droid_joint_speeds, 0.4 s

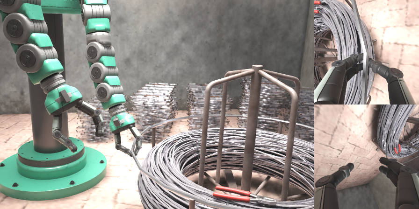R joints 39 28 6 23 -60 -10 -43, 575 -567 468, 54 3 -84, 50 79 35, 59, tips 0 -39 145, 12 38 147, -12 38 147. L joints -52 37 2 13 40 -6 21, 560 -246 301, 49 -20 -85, -86 -29 -43, 0, tips 0 8 142, 12 -9 145, -12 -6 143. Camera 1023 -1245 771, -34 91 -25, 93 36 2

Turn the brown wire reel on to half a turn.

[0.00, 0.00, 0.00, 0.00, 0.00, 0.00, 0.00, 0.52, 0.000, 0.000, 0.000, 0.000, 0.000, 0.000, 0.000, 0.000, 0.000, 0.00, 0.00, 0.00, 0.00, 0.00, 0.00, 0.00, 0.61, 0.000, 0.062, 0.006, 0.000, -0.061, 0.001, 0.000, -0.064, 0.007]
